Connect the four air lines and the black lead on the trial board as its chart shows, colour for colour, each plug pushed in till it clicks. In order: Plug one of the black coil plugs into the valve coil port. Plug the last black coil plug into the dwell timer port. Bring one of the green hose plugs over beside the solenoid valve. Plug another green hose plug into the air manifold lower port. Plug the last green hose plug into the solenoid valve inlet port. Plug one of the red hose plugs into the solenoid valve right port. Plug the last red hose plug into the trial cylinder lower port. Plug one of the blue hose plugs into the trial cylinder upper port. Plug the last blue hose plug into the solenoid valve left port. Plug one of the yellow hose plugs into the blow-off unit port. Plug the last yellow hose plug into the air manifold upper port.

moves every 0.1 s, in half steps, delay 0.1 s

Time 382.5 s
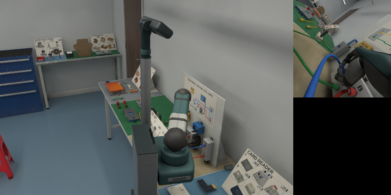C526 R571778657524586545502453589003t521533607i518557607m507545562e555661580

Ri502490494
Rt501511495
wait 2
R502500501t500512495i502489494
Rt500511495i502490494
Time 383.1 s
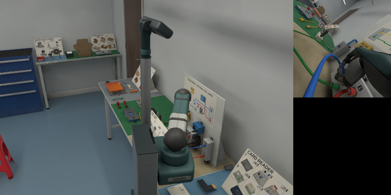C526 R571778657524586545501454589003t521533607i518557607m507545562e555662580

hold
R501500498
Rt501512494i502489493
Rt501511495i502490494
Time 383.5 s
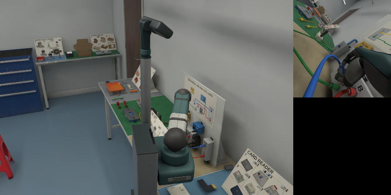C526 R571778657524586545501454589003t520534607i518558607m507545562e555662580

hold
hold
Ri502489493
Ri502490494
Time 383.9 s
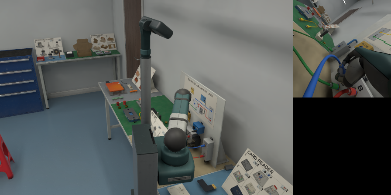C526 R571778657524586545501454589003t520534607i518558607m507545562e556662580

Rt500511495
hold
Rt501513494i503488492
R500500500494498495500t500510496i502489494
R500500500486494492500
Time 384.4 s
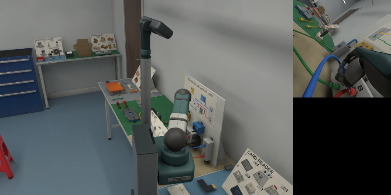C526 R571778657524586544501454589003t519534606i518558608m507545562e555661580

R499498502481492489500
R499498502478490486500
R499500502473488486500t502513494i503487492
R498500503473486486500
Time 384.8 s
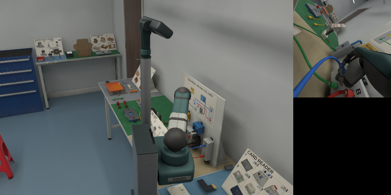C526 R571779657529590533491468594003t518534607i518558608m507545562e555657579

R498498503473486486500
R497500500472484487500t502515492i504485490
R499500502474484488500t502517491i504484489
R498498503475484490500t502519489i504482487
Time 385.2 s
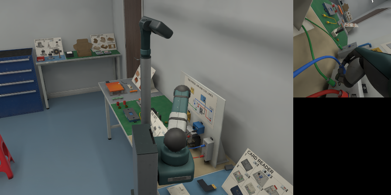C526 R570779657535592519477489597003t519534606i518558608m507545562e553655579

R498498503475482490500t502521488i505480485
R499500502475482490500
R499502502475482490500
R499502502477482491500t503521488i505479484
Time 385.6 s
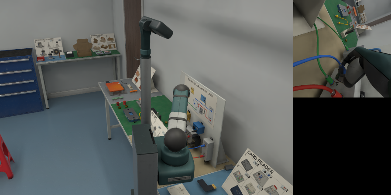C526 R570779657541591507465509593002t518535606i518558608m507545562e553654579

R500500500482486494500
R500498500488490496500
R500498500494496498500
Rt502519490i504481486
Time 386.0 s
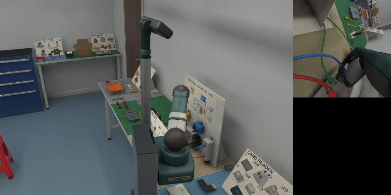C526 R570779657545589501457521588002t519535606i518557608m507545562e552655579

Rt502517492i504483488
R502500501500500500500t501514494i503485490
Rt501509496i502489493m500501499
hold
